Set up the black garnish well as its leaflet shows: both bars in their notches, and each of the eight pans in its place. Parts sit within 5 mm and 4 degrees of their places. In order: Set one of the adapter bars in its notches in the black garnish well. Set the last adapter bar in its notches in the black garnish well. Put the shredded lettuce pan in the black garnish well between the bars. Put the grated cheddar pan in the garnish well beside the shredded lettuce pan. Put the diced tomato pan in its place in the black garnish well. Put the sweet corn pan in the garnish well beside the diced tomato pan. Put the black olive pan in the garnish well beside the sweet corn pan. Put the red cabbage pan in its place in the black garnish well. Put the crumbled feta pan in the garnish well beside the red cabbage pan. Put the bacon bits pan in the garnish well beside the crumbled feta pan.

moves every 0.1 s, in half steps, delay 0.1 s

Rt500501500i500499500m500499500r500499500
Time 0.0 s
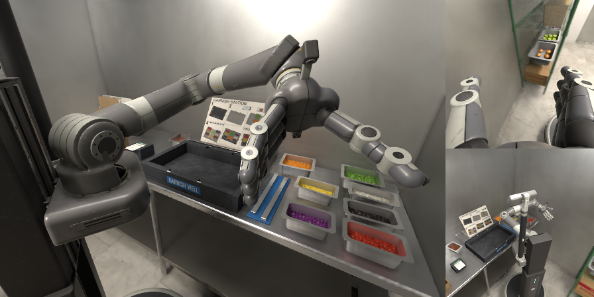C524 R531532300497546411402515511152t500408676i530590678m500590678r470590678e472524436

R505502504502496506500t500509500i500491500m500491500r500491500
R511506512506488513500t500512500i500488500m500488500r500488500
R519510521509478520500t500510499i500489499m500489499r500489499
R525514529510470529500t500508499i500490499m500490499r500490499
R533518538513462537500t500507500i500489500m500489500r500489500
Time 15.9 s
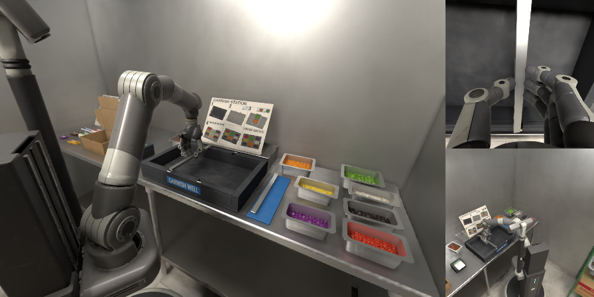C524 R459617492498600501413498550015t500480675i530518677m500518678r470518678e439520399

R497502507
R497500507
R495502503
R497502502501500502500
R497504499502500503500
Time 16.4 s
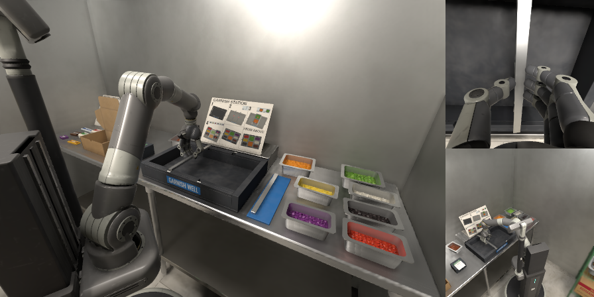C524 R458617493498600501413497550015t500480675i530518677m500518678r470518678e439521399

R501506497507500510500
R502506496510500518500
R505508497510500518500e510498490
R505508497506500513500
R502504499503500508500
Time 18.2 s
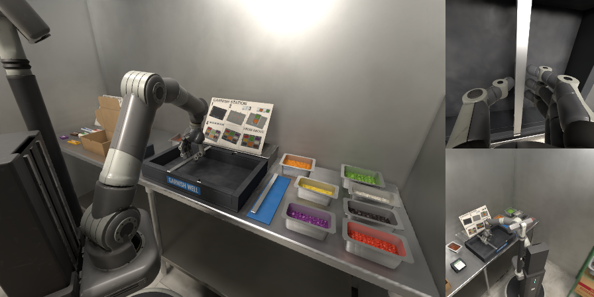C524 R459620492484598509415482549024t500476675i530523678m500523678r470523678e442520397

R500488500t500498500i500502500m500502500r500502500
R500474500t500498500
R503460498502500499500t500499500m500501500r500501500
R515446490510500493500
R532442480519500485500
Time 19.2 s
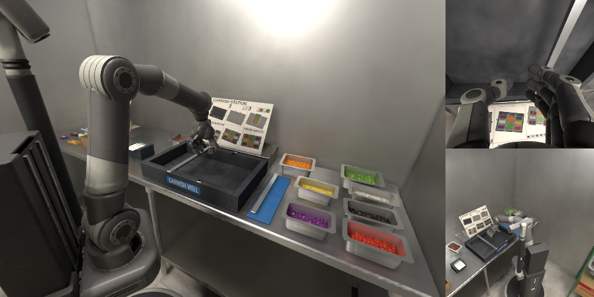C524 R488605476510590543411489544027t500474675i530525678m500524678r470525678e431510369

R609502437520500484500
R610500438512502489500
R612500440
R612500440496500501500
R613500441487500506500
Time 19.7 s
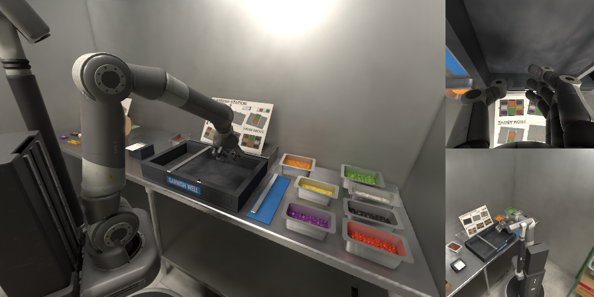C524 R515605460516586548410492543027t500474675i530525678m500524678r470525678e435510366

R613500441480500514500
R612502444474500518500
R604510450469502522500
R591520456465502524500
R575532465467500523500
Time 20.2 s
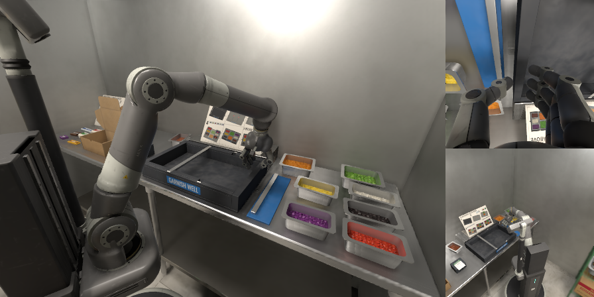C524 R544607444499597525412487546027t500474675i530525678m500524678r470525678e460520380

R558546475469500519500
R536550485476500514500
R515546497485500510500
R503532501
hold
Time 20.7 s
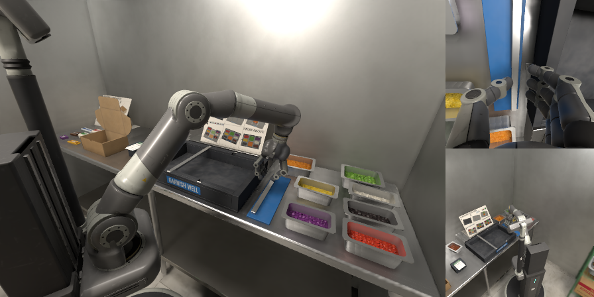C524 R553618440486599508414484548027t500474675i530525678m500524678r470525678e476532389

hold
hold
hold
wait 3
R498526501498500501500
R498552501
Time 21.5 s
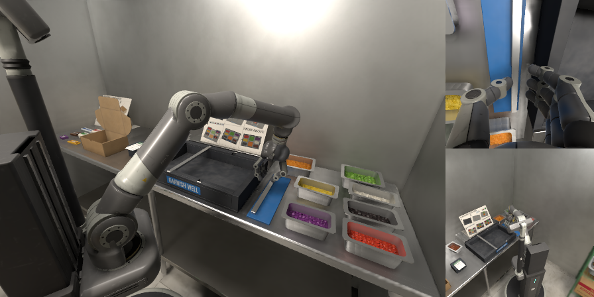C524 R552619440487599508414484549027t500474675i530525678m500524678r470525678e476533389

R501558502
R500546500
R499536498
R500530500499500496500
R504522499494500487500
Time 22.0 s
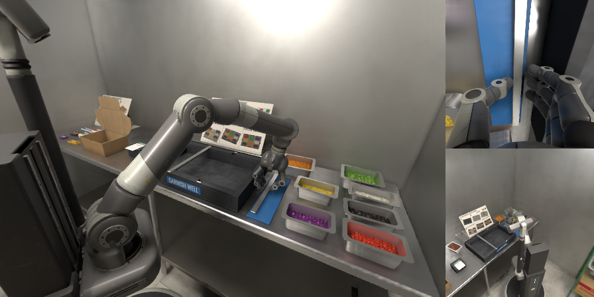C524 R553632440486599507414484549027t500474675i530524678m500524678r470524678e479535390

R513512494490500482500i500499500
R525506487493500486500
R540502477
R550500470498500497500t500499501
R548500474t500498501i500501500
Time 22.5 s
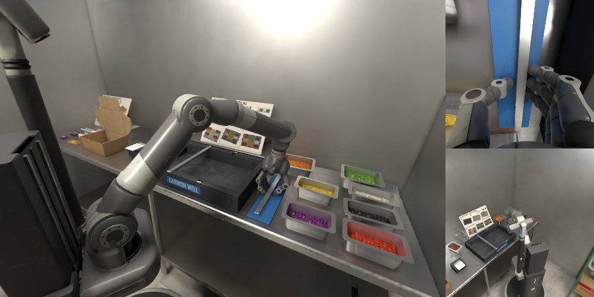C524 R560635436495600502413495550027t500474675i530524678m500524678r470525678e480537391

R538500478501500502500
R527500483503500505500
R516502491507500510500
R504506499509500516500
R502510499509500516500
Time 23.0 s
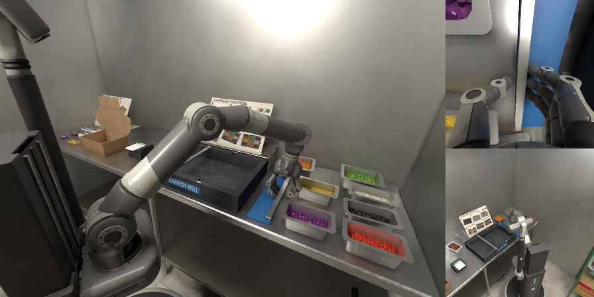C524 R568635432488599506414486549029t500473676i530525678m500525678r470525678e488543389

R500512500508500512500
R498508501505500507500
Rt500499500
Rt500505500i500495500m500495500r500495500
hold
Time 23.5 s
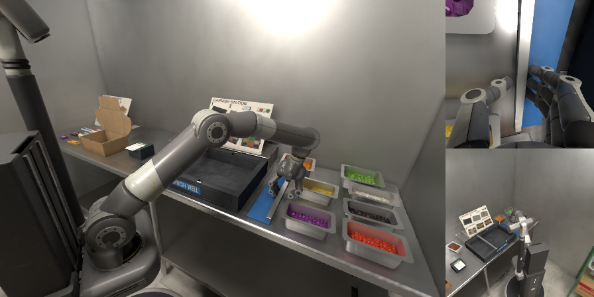C524 R568636432483598510415480548028t500473676i530525678m500525678r470525678e491546388

Ri500495500m500495500r500495500
Rt500504501i500495500m500494500r500495500
Rt500499501i500499500m500499500r500495500
Rt500504499i500497499m500497499r500497499
Rt500515494i500492497m500492497r500493497
Rt500525489i500486495m500486495r500487495
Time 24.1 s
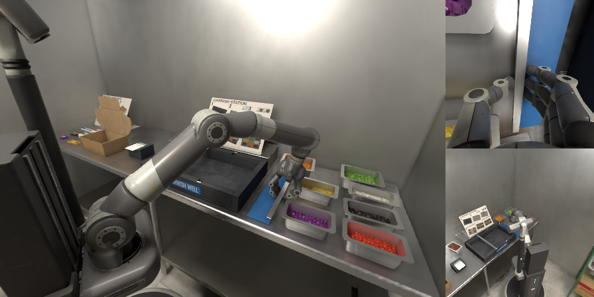C524 R568636432483598510415480548018t500478676i530520678m500519678r470519678e491546388

Rt500527487i500485494m500484494r500485494
Rt500527487i500484494r500485494
Rm500484494
hold
hold
R500494500499500498500
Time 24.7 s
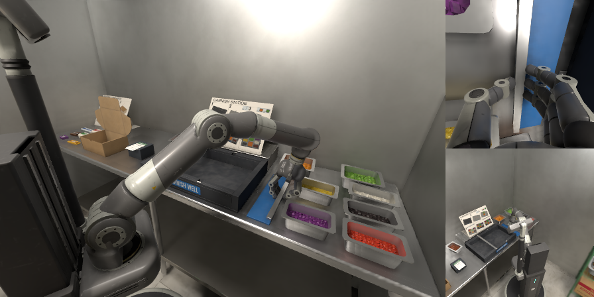C524 R567636432482598510415479548015t500480675i530519678m500518678r470518678e491546388

R497480499498500497500
R494460502
R493446505
R492436506
R486430507
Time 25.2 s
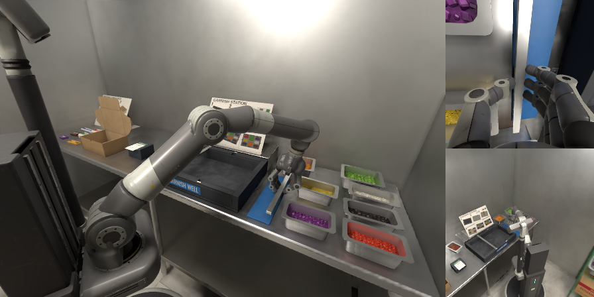C524 R566625433484598509415481548015t500480675i530519678m500518678r470518678e488542387

R478428510
R468432517
R436452534497500499500
R404470552
R387484561
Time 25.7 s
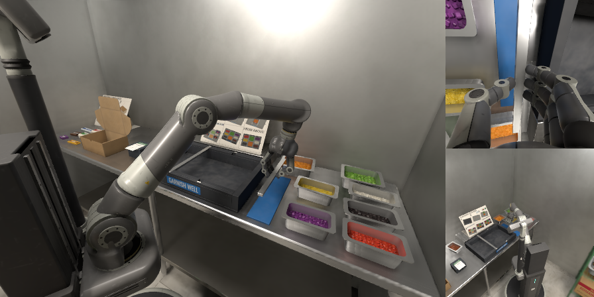C524 R552610441484598508414482549015t500480675i530519678m500518678r470518678e476532387

R387494559
R391500556
R387498559500500500500
R387500559e439474506
R391500556497498499500e445480509
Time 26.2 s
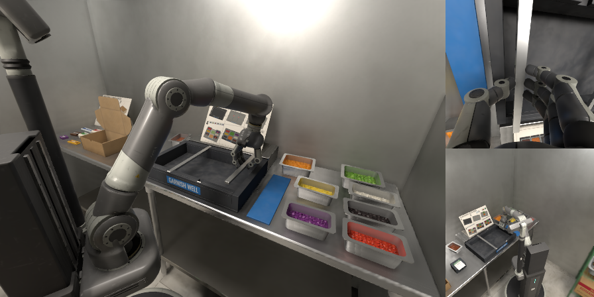C524 R521610457485599508414483549015t500480675i530519678m500518678r470518678e458521388

R405500549
R425502540
R452510526
R473518514
R489512505
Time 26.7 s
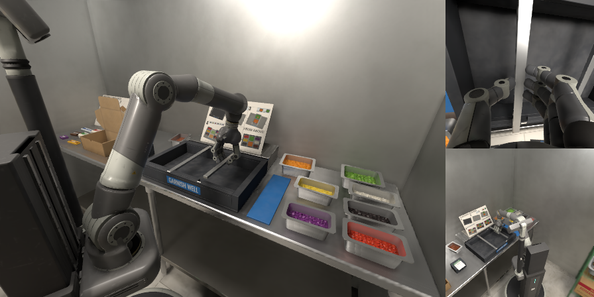C524 R503612467485599507414484548015t500480675i530519678m500518678r470518678e451519389

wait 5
R500500500
hold
hold
hold
R491506504496500491500
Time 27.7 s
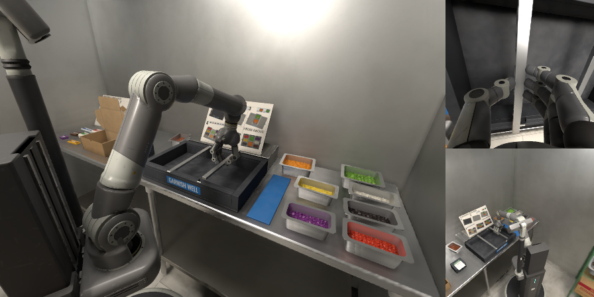C524 R502613467485599507414484548015t500480675i530519678m500518678r470518678e451519389

R482512510492500481500
R477512513492500481500
R481512511494500487500
R487510506497500492500
R489508505
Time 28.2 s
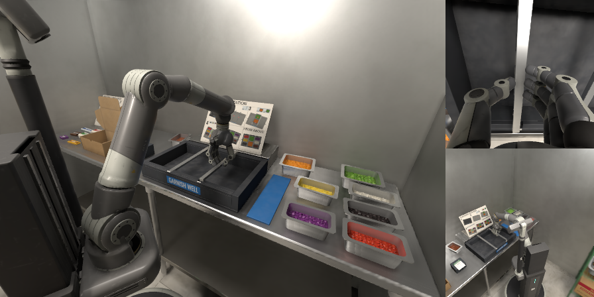C524 R498616469498600501413498549015t500480675i530519678m500518678r470518678e446518391

R492504506
R497502507
R497504507
R496502505
R496502501501500502500
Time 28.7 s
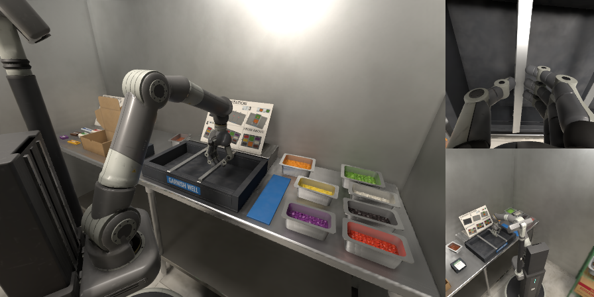C524 R497617471498600501413498549015t500480675i530518678m500518678r470518678e446519392

R497504499503500505500
R501504497507500510500
R502506496509500516500
R504510495509500516500
R505508497507500514500
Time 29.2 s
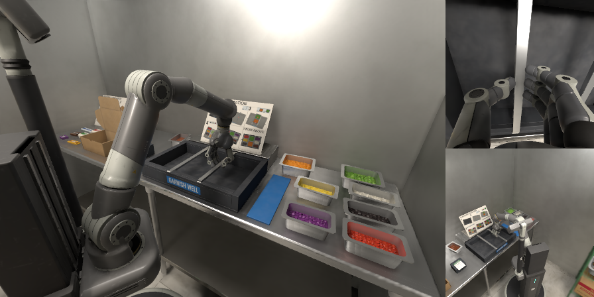C524 R497619470488599507414486548015t500480675i530518678m500518678r470518678e449519390

hold
R502500499
hold
hold
hold
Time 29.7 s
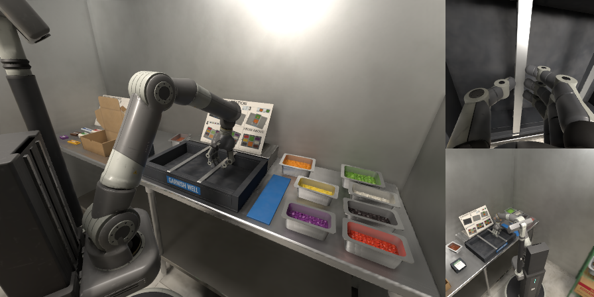C524 R497620470485598508414483548015t500480675i530518678m500518678r470518678e451520390

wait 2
R500502500t500514495i500493498m500492498r500492498
Rt500499500i500499500m500499500r500499500
Rt500498500i500501500m500501500r500501500
Rt500498500i500503500m500503500r500503500
Rt500497500i500504500m500504500r500504500
hold
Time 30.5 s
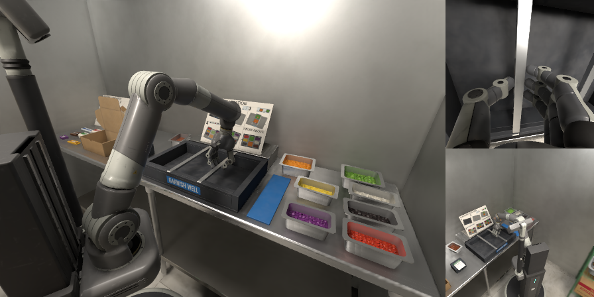C524 R497620470485598508414483548021t500477675i530521678m500521678r470520678e451520390

R500496500i500503500m500503500r500503500
R500488500t500498500
R500472500m500502500r500502500
R497458499503500498500t500496500i500503500m500504500r500504500
R482446495514500495500i500503500
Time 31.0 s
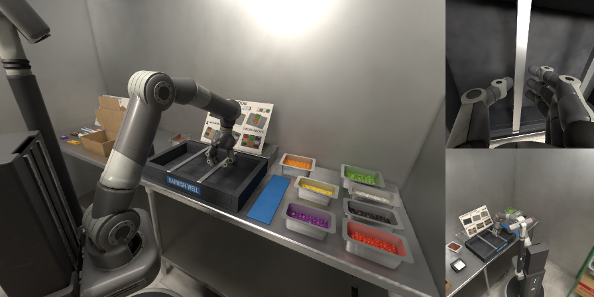C524 R497616470485598509414483548027t500474676i530525678m500524678r470524678e449518388

R462440490525500490500
R427452482528500488500
R398468478524500488500
R381480480507500495500
R377488480489500505500
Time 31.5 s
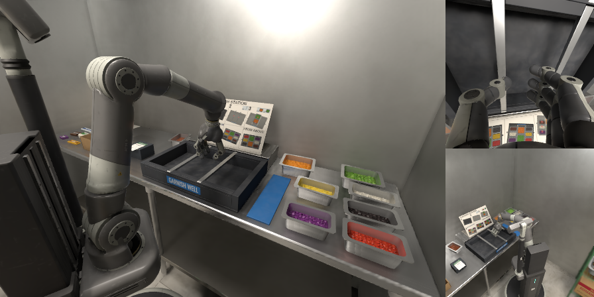C524 R478604467494596528412481545034t500471676i530527678m500527678r470527678e430509367

R390494486478500510500
R410494489473500514500
R434494492476500512500
R453498496484500509500
R476498497
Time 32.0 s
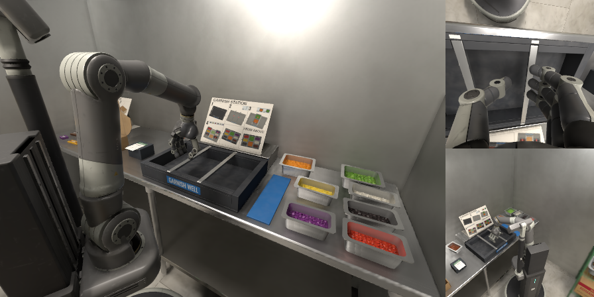C524 R453602464487598511414483548034t500471676i530527678m500528678r470527678e427509367

R492498498
hold
R500500500498500501500
hold
hold
